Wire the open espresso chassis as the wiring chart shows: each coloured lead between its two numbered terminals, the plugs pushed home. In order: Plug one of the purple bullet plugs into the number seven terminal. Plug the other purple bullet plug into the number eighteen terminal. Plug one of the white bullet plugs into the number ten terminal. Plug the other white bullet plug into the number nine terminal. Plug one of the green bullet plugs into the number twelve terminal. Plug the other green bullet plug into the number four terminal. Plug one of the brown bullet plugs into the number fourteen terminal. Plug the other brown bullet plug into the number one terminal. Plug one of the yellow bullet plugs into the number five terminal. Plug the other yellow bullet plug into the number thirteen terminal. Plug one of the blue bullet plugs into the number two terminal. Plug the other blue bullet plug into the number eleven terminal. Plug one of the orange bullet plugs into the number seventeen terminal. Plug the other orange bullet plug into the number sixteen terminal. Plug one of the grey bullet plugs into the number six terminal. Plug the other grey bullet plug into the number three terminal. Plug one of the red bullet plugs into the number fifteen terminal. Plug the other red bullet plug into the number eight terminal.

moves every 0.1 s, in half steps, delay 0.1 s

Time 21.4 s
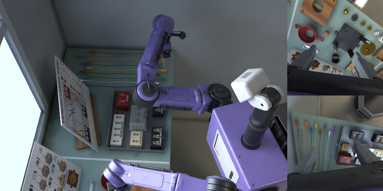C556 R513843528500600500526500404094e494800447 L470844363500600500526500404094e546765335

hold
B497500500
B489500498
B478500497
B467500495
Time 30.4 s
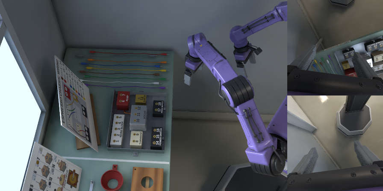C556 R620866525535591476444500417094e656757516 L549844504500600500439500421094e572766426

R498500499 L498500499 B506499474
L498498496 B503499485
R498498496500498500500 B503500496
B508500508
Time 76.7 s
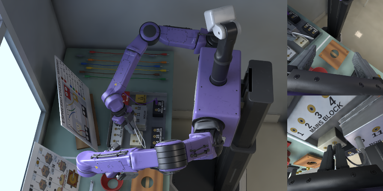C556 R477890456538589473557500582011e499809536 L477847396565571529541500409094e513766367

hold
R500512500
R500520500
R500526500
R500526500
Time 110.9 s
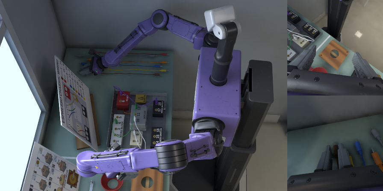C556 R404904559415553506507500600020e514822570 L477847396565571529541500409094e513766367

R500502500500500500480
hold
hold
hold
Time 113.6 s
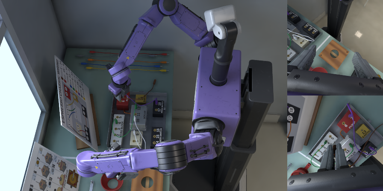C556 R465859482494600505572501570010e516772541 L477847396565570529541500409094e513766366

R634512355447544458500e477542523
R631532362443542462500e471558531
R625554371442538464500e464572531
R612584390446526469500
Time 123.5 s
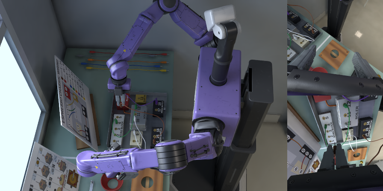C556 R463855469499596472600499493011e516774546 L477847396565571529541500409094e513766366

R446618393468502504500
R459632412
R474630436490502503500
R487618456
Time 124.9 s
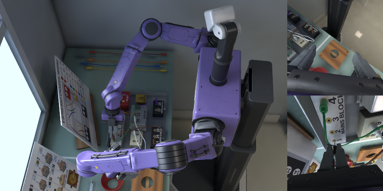C556 R454889449497589455600500492011e500801534 L477847396565571529541500409094e513766366

R499516502
R500518500
R500514500
hold
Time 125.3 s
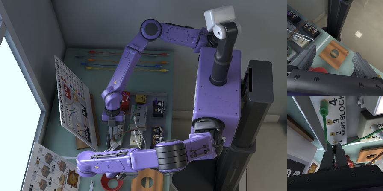C556 R454891449496589454600500492011e499802534 L477847396565571529541500409094e513766366

hold
hold
R498514499
R500522500
R500528500
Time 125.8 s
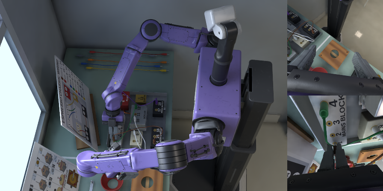C556 R454891449496589454600500492011e499803534 L477847396565571529541500409094e513766366

R498526499
R500524500
hold
hold
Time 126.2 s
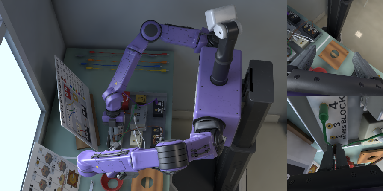C556 R454893449496588453600500492011e499805534 L477846396564571529541500409094e513766366

hold
R498514499513500499500
R500510497521500498500
R500512497521500498500
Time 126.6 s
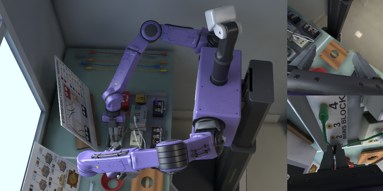C556 R454893449496588453600501492011e499804534 L477846396565571529541500409094e513766366

R500514497
hold
hold
hold
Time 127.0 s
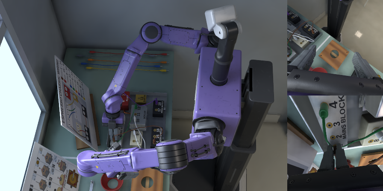C556 R454893449496592460600500492011e499802530 L477846396565571529541500409094e513766366

hold
R498514499494500498500
R500514500484500501500
R499512502474500502500
R499510502473500503500
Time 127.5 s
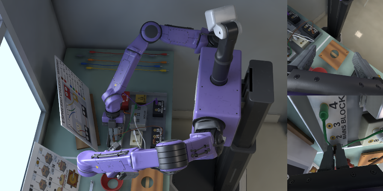C556 R454893449496590456600500492011e499803532 L477846396565571529541500409094e513766366

R499512502480500501500
R500516500
hold
hold
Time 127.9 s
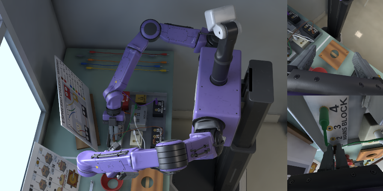C556 R454893449496584447600500492011e499808539 L477846396565571529541500409094e513766366

hold
R498514499511500498500
R500512497521500498500
R499510494530500496500
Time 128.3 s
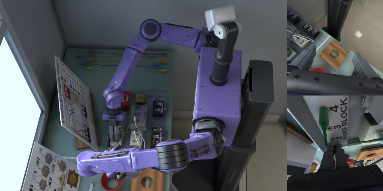C556 R454893449496585447600500492011e499808539 L477846396565571529541500409094e513766366

R499510494534500497500
R499508494534500497500
R499508494531500497500
R499510494524500497500
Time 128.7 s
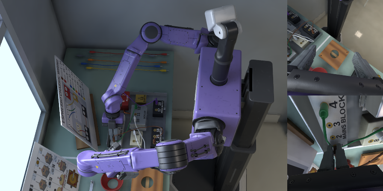C556 R454893449497592462600500492011e499803530 L477846396565571529541500409094e513766366

R499514494516500499500
hold
hold
hold
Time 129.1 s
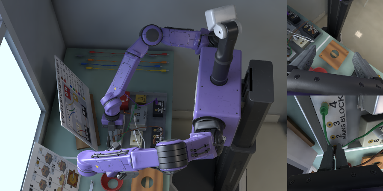C556 R454893449498595469600500492011e499800524 L477846396565571529541500409094e513766366

hold
R499514494493500500500e499504504
R500514497483500503500e498512528
R500514497474500502500e498522548
R498514499472500502500
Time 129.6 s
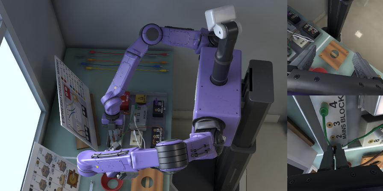C556 R454893449497593465600500492011e499800526 L477846396565571529541500409094e513766366

R500512500470500501500
R499512502469500503500
R500510503469500503500
R500510503472500502500
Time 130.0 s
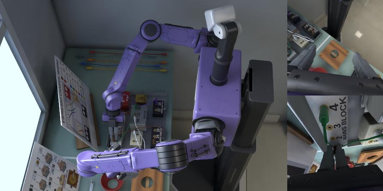C556 R454894449496586450600500492011e499805535 L477846396565571529541500409094e513766366

R499512504479500502500
R499514504
hold
hold
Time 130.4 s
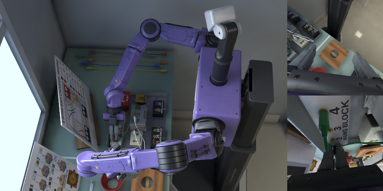C556 R454894449495580440600500492011e500811543 L477846396565571529541500409094e513766366

R501514506
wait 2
R499512504511500498500
R500510503521500498500
R499508502530500496500
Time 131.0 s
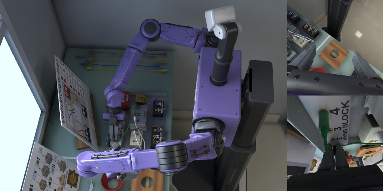C556 R454894449495579439600501492011e500811543 L477847396565571529541500409094e513766366

R499504502532500496500
R499502502527500497500
R499498502
hold
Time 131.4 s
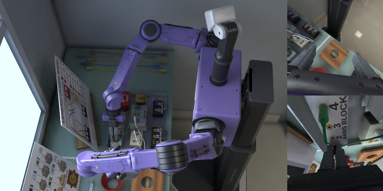C556 R454894449496587451600500492011e499805536 L477847396565571529541500409094e513766366

hold
hold
hold
R499500502
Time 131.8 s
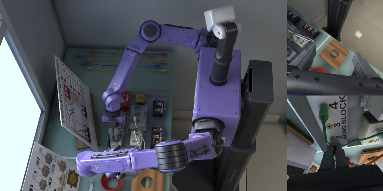C556 R454894449497589454600500492011e499804534 L477847396565571529541500409094e513766366

R499502502
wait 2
R499500502
R499498502
R499490502
R500482500
R500472500
R500464503
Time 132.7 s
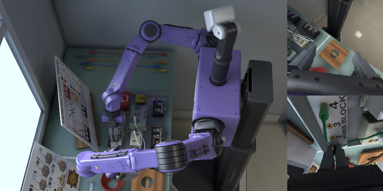C556 R454893449497589455600500492011e499804534 L477847396565570529541500409094e513766366

R505462511
R509470521
R512478528
R513484531
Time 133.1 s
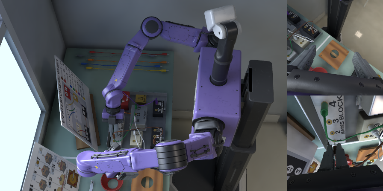C556 R454888450496589454600501492011e500800535 L477847396565571529541500409094e513766366

R510490524
hold
hold
R502500501
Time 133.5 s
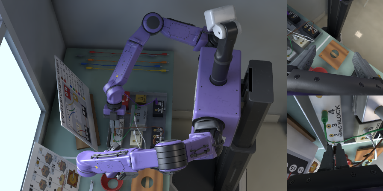C556 R456886454496589454600500492011e502798539 L477847396565571529541500409094e513766366

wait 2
R492502487
R486506475498500499500
R485510465
R489514463
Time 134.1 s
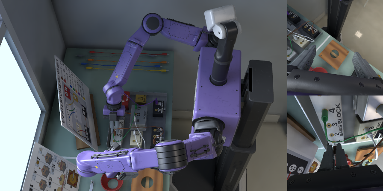C556 R455886453497589454600500492011e501798538 L477847396565571529541500409094e513766366

R496516468
R500516476
R500516486
R501514496
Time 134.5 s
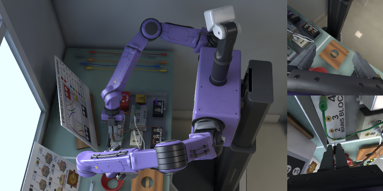C556 R454888448497589454600499492011e500801534 L477847396565571529541500409094e513766366

R499510509
R499506522
R500502532
R502502536
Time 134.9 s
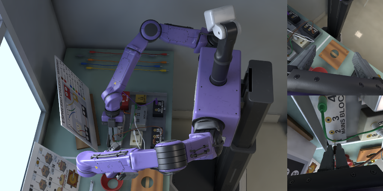C556 R454890448497589454600500492011e499802534 L477847396565570529541500409094e513766366

R501500537
R500500534
R500500534
R501498530
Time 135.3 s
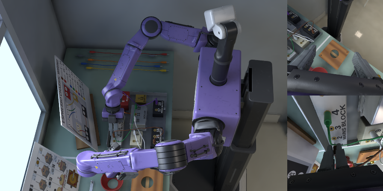C556 R454890454497589454600500492011e500802538 L477847396565570529541500409094e513766366

R499488522
R500474510
R500464493
R501460478
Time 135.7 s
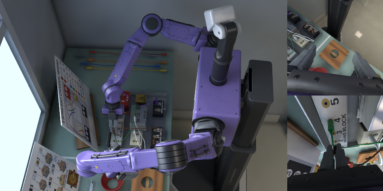C556 R454889457497589454600500492011e501801541 L477847396565570529541500409094e513766366

R500468461
R499478453
R501498454e493496458
R500512461e492504463
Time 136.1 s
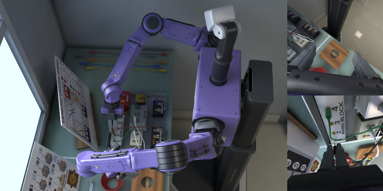C556 R454884454497589454600500492011e501799539 L477847396565571529541500409094e513766366

R502522477
R501526491
R500522503
R500516507
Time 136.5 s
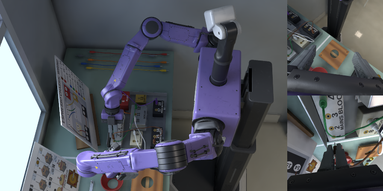C556 R454886448497589454600499492011e500800534 L477847396565570529541500409094e513766366

R498510506
hold
hold
hold
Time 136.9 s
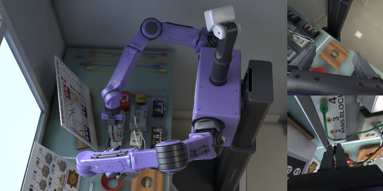C556 R454888449497589454600500492011e500801534 L477847396565571529541500409094e513766366

hold
L500510514500494500460
L498522530501486498460
L494538557502470497460e486514495
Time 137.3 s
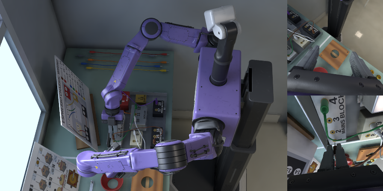C556 R454889449497589454600500492011e500801534 L477847397564571530542500409063e513766366

L491552579502454497460e484518491
L487562588503440495460
L481566589503432495483
L477566584505428496500
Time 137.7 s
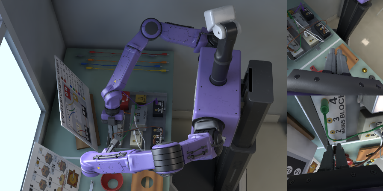C556 R454889449497589454600500492011e500801534 L476854406559569542558500419006e510768366

L471564580504428498500
L470564574504428498500
L467564572504426498500
L466566569506426499500
